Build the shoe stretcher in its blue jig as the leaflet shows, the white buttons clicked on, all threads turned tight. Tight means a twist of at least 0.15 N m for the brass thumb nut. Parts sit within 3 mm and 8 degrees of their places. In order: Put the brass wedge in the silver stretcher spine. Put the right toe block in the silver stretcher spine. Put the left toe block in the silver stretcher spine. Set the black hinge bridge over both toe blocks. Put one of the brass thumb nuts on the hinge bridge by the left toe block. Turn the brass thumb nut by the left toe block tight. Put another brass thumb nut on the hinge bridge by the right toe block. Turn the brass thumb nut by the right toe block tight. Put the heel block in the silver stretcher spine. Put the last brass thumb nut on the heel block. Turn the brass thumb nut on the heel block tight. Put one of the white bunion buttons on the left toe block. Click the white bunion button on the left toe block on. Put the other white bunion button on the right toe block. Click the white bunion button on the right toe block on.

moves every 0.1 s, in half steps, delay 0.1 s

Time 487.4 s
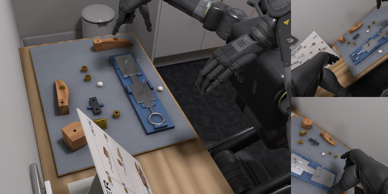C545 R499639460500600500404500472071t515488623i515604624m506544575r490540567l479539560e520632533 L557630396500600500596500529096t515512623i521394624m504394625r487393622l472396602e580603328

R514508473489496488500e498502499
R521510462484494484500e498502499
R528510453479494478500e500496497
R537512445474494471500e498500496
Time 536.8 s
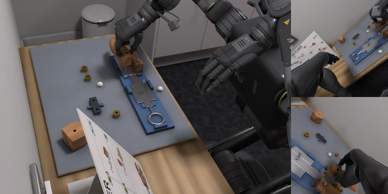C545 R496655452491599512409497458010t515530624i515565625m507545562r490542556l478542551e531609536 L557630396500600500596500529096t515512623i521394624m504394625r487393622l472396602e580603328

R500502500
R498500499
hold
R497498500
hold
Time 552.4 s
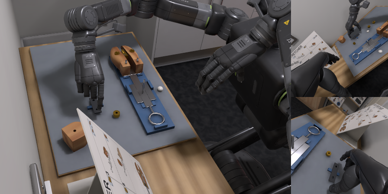C545 R475668414501600500532500405055t515499625i515594625m506543574r490540566l478539559e509633497 L557630396500600500596500529096t515512623i521394624m504394625r487393622l472396602e581603328

hold
R502500501
hold
hold
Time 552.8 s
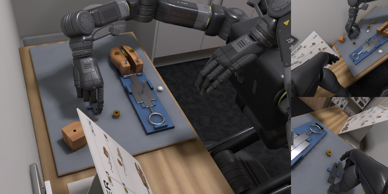C545 R475671413501600500535500406055t515499625i515594625m506543574r490540566l478539559e508635495 L557630396500600500596500529096t515512623i521394624m504394625r487393622l472396602e581603328

hold
hold
hold
R500496503
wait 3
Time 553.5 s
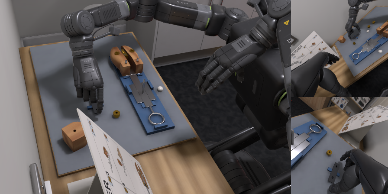C545 R475671413501600500535500406055t515499625i515594625m506543574r490540566l478539559e508635495 L557630396500600500596500529096t515512623i521394624m504394625r487393622l472396602e581603328

R503510500499498502500
R503522500
R503528500
R503522500
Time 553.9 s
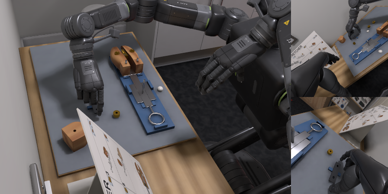C545 R475673413500600500536500407055t515499625i515594625m506543574r490540566l478539559e508636495 L557630396500600500596500529096t515512623i521394624m504394625r487393622l472396602e581603328

hold
hold
R502498501
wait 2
Rt500503500i500493501
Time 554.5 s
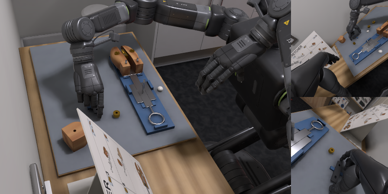C545 R475676413500600499536499407055t515499625i515594625m506543574r490540566l478539559e508638496 L557630396500600500596500529096t515512623i521394624m504394625r487393622l472396602e581603328

hold
Rt500503500i500495500
Rt500503500i500497500
Rt500503500i500497500
Rt500503500i500496500
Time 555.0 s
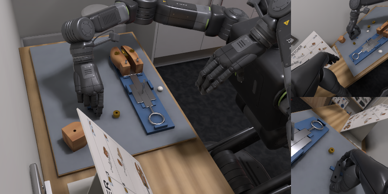C545 R475676413500600499536499407047t515504625i515587626m506543574r490540566l478539559e508638496 L557630396500600500596500529096t515512623i521394624m504394625r487393622l472396602e581603328

Rt500503500
Rt500503500i500497500
Rt500501500i500498500
Rt501507500i501492500m500500499r500500498l501500499
Rt501514500i501485499m500500497r500500497l501500497
Rt501517499i501483498r500500497
R503488503t501518499i501483498m500500497r500500497l501500497
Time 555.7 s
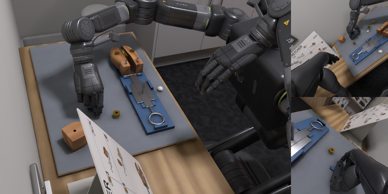C545 R475676413500600500536499407042t515507625i515583626m506543572r490540564l479539557e508638496 L557630396500600500596500529096t515512623i521394624m504394625r487393622l472396602e581603328

R503472503m500500497r500500497
R510458510500510500500i502483498m500500497r500500497l500500498
R518452522500526500500m500500497r500500497l500500498e509468546
R528456538500542500500e516464581
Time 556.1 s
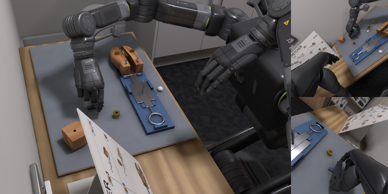C545 R475671414500600500532500405041t515507625i515582626m506543568r490540560l479539555e508636496 L557630396500600500596500529096t515512623i521394624m504394625r487393622l472396602e581603328

R535460552500556500500m500500497r500501497l500501498
R540468559500564500500
R541468560500568500500
R543470558498568499500m500501498r499501499l500501499
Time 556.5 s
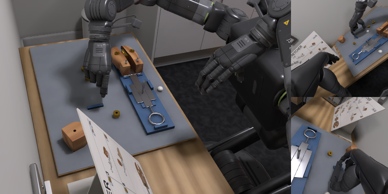C545 R482664423500600500496500400041t515507625i516582626m506543565r490541557l479540552e512629514 L557630396500600500596500529096t515512623i521394624m504394625r487393622l472396602e580603328

R543472558498568499500e547456578
R543472558498568499500
R543470558500568500500m500501499r500501499l500501499
R543472558501570498500
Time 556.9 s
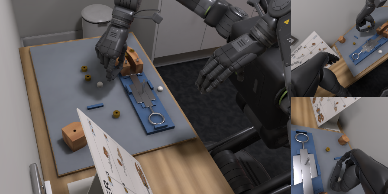C545 R489659435499600499454499411042t515507625i516582626m506545563r490542557l478541552e521621530 L557630396500600500596500529096t515512623i521394624m504394625r487393622l472396602e581603327

R543472558501570498500
R540472556500566500500e538468529
R538474552500562500500
R533482545500554500500
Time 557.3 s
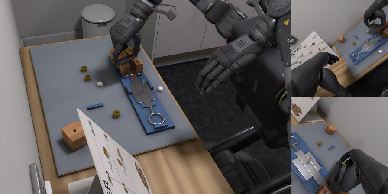C545 R496654446499600499421499439042t515507625i516582626m506545563r490542556l478542551e529616538 L557630396500600500596500529096t515512623i521394624m504394625r487393622l472396602e581603327

R528492538501546498500
R521506528501532498500
R514520514
R506520505500506500500
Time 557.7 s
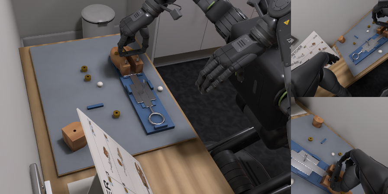C545 R501654453499600499407499463042t515507625i516582626m506545563r490542556l478542551e533613541 L557630396500600500596500529096t515512623i521394624m504394625r487393622l472396602e580603328

R503512500
hold
hold
hold
R503498500
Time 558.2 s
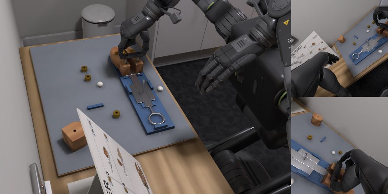C545 R501656453499600499407499464042t515507625i516582626m506545563r490542556l478542551e533614541 L557630396500600500596500529096t515512623i521394624m504394625r487393622l472396602e580603328

hold
hold
R501498498
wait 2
R501500498
R500502500498502499500
R498506499
R498508499497502497500
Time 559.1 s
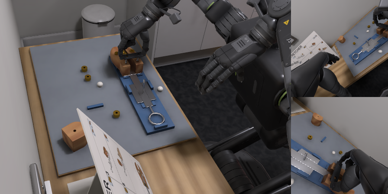C545 R501657453499600499407499464042t515507625i516582626m506545563r490542556l478542551e532614541 L557630396500600500596500529096t515512623i521394624m504394625r487393622l472396602e580603328

R500510500
R502508501
hold
R503500500
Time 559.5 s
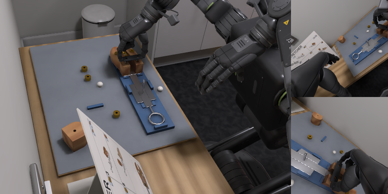C545 R501659453501600497406500465042t515507625i516582626m506545563r490542556l478542551e532615541 L557630396500600500596500529096t515512623i521394624m504394625r487393622l472396602e580603328

hold
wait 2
R500498500500498500500
R500500500
R502506501
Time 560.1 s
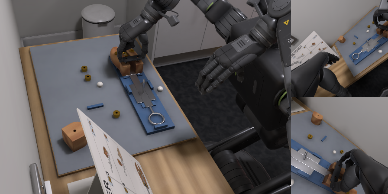C545 R500659453501600498407500465042t515507625i516582626m506545563r490542556l478542551e532615542 L557630396500600500596500529096t515512623i521394624m504394625r487393622l472396602e580603328

R503510500
R503512500
R503510500e502498501
R503510500
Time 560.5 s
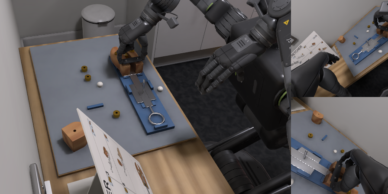C545 R500662453501600498407500464042t515507625i516582626m506545563r490542556l478542551e532616542 L557630396500600500596500529096t515512623i521394624m504394625r487393622l472396602e580603328

R503506500t502518499i501483498r500501500
hold
R501498498
hold
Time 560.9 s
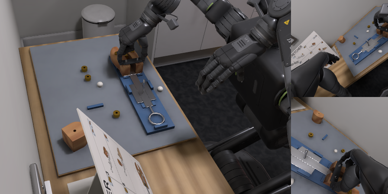C545 R501662453501600497407500464042t515507625i515582626m506545563r490543556l478542551e532616542 L557630396500600500596500529096t515512623i521394624m504394625r487393622l472396602e580603328

hold
hold
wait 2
Rt501514499i500487499
Rt500505500i500495500
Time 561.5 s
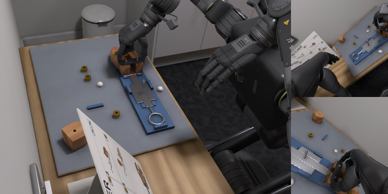C545 R500662453501600498407500464042t515507625i515582626m506545563r490543556l478542551e532616542 L557630396500600500596500529096t515512623i521394624m504394625r487393622l472396602e580603328

Rt500499500i500501500
R503498500t500499500i501501500
R503494500t500498500i500501500
R503488500t500498500i500502500
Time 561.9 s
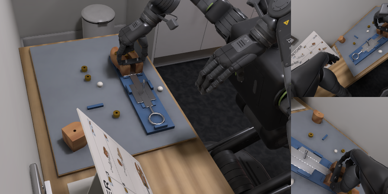C545 R501662452501600498407500464045t515505625i515584626m506545563r490543556l478542551e532616542 L557630396500600500596500529096t515512623i521394624m504394625r487393622l472396602e580603328

R502480501t500497500i500503500
R503476500t500499500i500505500m500499505r500500503l500499501
R503474500t500501500i500504500m500499506r500497506l501498505
R501476498t500501500m500500506r500499504l500499504
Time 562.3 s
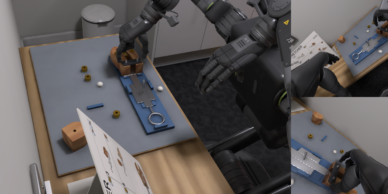C545 R501659453501600498407500464049t515503625i515589626m506544565r490543558l478541552e532615542 L557630396500600500596500529096t515512623i521394624m504394625r487393622l472396602e580603328

R501484498m500500506r500498504l501498504
R503492500m500499505r500498503l501499504
Rm500499504r500498503l501499504
Rr500500502l500500502
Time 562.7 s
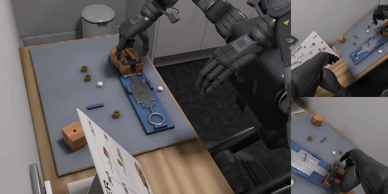C545 R501657452501600497407500464049t515503625i515590626m506544573r490540563l479539558e533614542 L557630396500600500596500529096t515512623i521394624m504394625r487393622l472396602e580603328

Rl500500501
R501494496500496500500t500505500i500496500r500501502
R499486489500492500500t500510500i500490500
R495484475502480501500t500511500i500489500
R493492455502466501500t500510500i500489500
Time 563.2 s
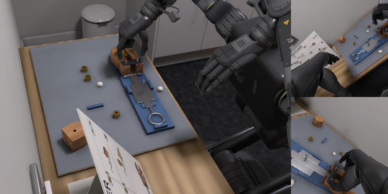C545 R500656451501600498408500461038t515510625i515583626m506543574r490540566l479539559e532614541 L557630396500600500596500529096t515512623i521394624m504394625r487393622l472396602e580603328

R489506434500448500500t500509500i500495500
R485518418500434500500t500508500i500494500e462512455
R482524405499426502500t500501499i500494499r500500499e455516445
R480526401500422503500t501511497i502482496m500500498r500500498l500501499e450522438
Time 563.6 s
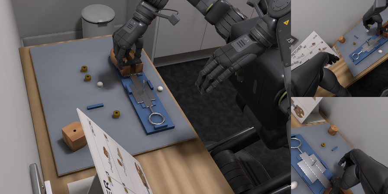C545 R498657439502600499427501432023t515521625i515574626m506543574r490540566l479539559e527615536 L557630396500600500596500529096t515512623i521394624m504394625r487393622l472396602e580603328

R482526402499422502500t500501500i500498500m499500500r499500500l500500501e446532427
R484526404499422502500t501511498i501492498m500500499r500500499l500500499e447538420
R484524409499428502500t500496501i499508501m500500501r500500501l500500501
R485522418499436502500i499506501
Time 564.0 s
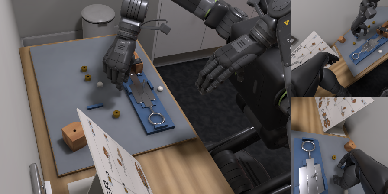C545 R494663421501600500469501405010t516528623i516563624m506543573r490540565l478539559e518620522 L557630396500600500596500529096t515512623i521394624m504394625r487393622l472396602e580603328

R488520430499446502500
R492520444499454502500l501500500
R495518459499466502500
R498518475499478502500
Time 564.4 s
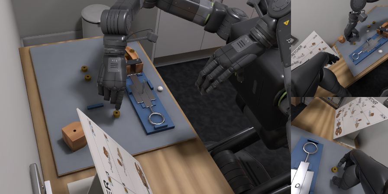C545 R492667408501600500503500400020t515522624i515571625m506543574r490540566l479539560e511627507 L557630396500600500596500529096t515512623i521394624m504394625r487393622l472396602e580603328

R499514489499488502500
R500508497
hold
hold
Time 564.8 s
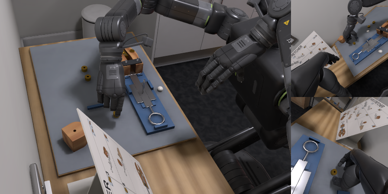C545 R491670405500600500511500401020t515522624i515571625m506543574r490540566l479539559e510631502 L557630396500600500596500529096t515512623i521394624m504394625r487393622l472396602e581603328

hold
R503506500500492500500
R501514498500486500500
R501522498501484498500e498512490
R500524500500490500500
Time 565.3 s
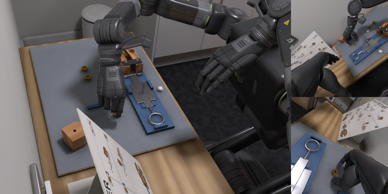C545 R491671405500600500516500401020t515522624i515571625m506543574r490540566l479539559e509632501 L557630396500600500596500529096t515512623i521394624m504394625r487393622l472396602e581603328

R502520501500494500500
R502514501
R502506501
R502502501
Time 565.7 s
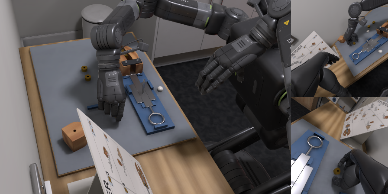C545 R491675405501600500520500402020t515522624i515571625m506543574r490540566l479539559e509634500 L557630396500600500596500529096t515512623i521394624m504394625r487393622l472396602e581603328

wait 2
Rt500503500i500498500
Rt500505500i500496500
Ri500496500
Rt500504500i500496500
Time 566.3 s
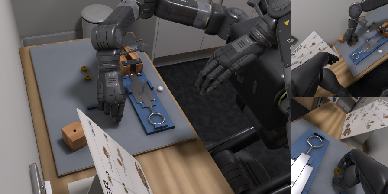C545 R491676405500600500520500402017t515524624i515569625m506543574r490540566l479539559e509634501 L557630396500600500596500529096t515512623i521394624m504394625r487393622l472396602e581603328

Rt500503500i500495500
Rt500503500
Rt499503500i500495500
Rt499504500i500495500
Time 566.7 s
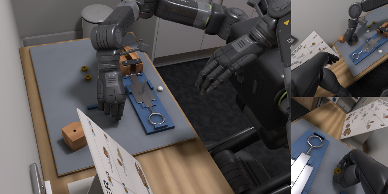C545 R491676405501600500520500402010t516529624i515564625m506543574r490540566l479539559e509634501 L557630396500600500596500529096t515512623i521394624m504394625r487393622l472396602e581603328

Rt499500500i500499500
Rt501504499i501495498r500500499
Rt501508498i501491497m500500497r500500497l500500497
Rt501511497i501489497
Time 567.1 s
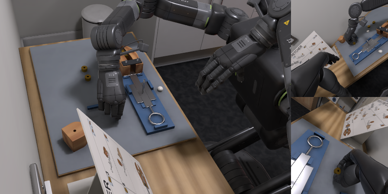C545 R491676405500600500520500402008t515529624i516562626m506543574r490540566l479539559e509634501 L557630396500600500596500529096t515512623i521394624m504394625r487393622l472396602e581603328

R502496501m500500497r500500497l501500497
R502486507500494500500t501512497i502490497m500500497r500500497l501501498
R503472513500486500500m500500497r500500497l501501498
R506464528500470500500m500500497r500500497l500500498
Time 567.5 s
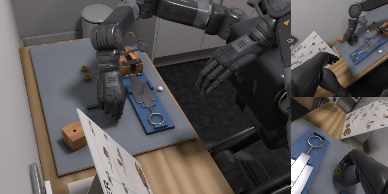C545 R491675405501600500521500402007t516531624i515561625m506544570r490540562l479540556e509634501 L557630396500600500596500529096t515512623i521394624m504394625r487393622l472396602e581603328

R508464543500454500500i501489496m500500497r500500497l500500498
R509466562500436500500
R510466573500424500500m500500497r500501498l500501498e498504493
R512464577501418498500e500494487
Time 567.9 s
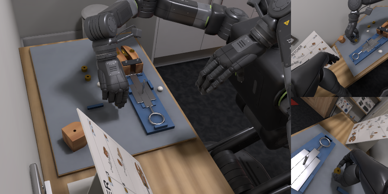C545 R492669412500600500546500411007t516531624i515561625m506544567r490540559l479540553e509635501 L557630396500600500596500529096t515512623i521394624m504394625r487393622l472396602e581603328

R513462578501414498500e500488482
R513462575501416498500m500501498r500501499l500501499e499486479
R513464575501416498500e499488479
R511468569503424500500e501482483
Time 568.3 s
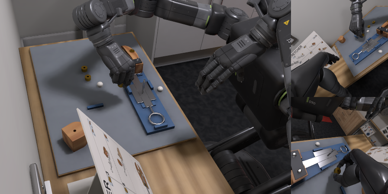C545 R494663427501600500585499447007t516531624i515561625m507544564r490541557l478541552e509633499 L557630396500600500596500529096t515512623i521394624m504394625r487393622l472396602e580603328

R510470563502430501500r499501499e508450491
R511472559502434501500e523402498
R510470557502436501500e541368497 Le497502500
R510472557503440500500e551366488
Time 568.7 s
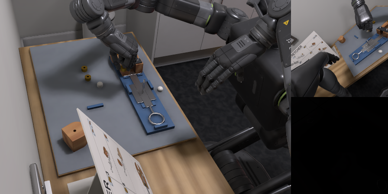C545 R495657439500600500600500492007t516531624i515561625m507545563r490542556l478542551e511625499 L557630396500600500596500529096t515512623i521394624m504394625r487393622l472396602e581603328

R508478553501446498500e554386482
R507486545501454498500e544418482
R504498529500468500500e525458489
R503506518502480501500
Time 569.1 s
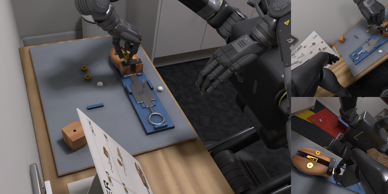C545 R496653449500600501596500527007t516531624i515561625m507545563r490542556l478542551e520602497 L557630396500600500596500529096t515512623i521394624m504394625r487393622l472396602e580603328

hold
hold
hold
R503500500501500498500
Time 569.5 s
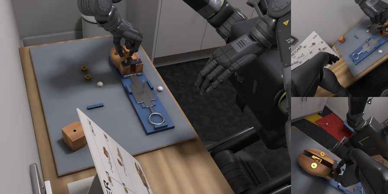C545 R497654451500600501593500536007t516531624i515561625m507545563r490542556l478542551e521601497 L557630396500600500596500529096t515512623i521394624m504394625r487393622l472396602e580604328

R503502500
R503506500
R503508500
R503510500
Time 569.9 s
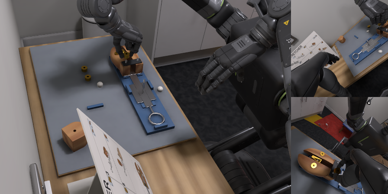C545 R497655451501600502593499536007t516531624i515561625m507545563r490542556l478542551e521601497 L557630396500600500596500529096t515512623i521394624m504394625r487393622l472396602e580604328

R503508500
R502504501
hold
hold
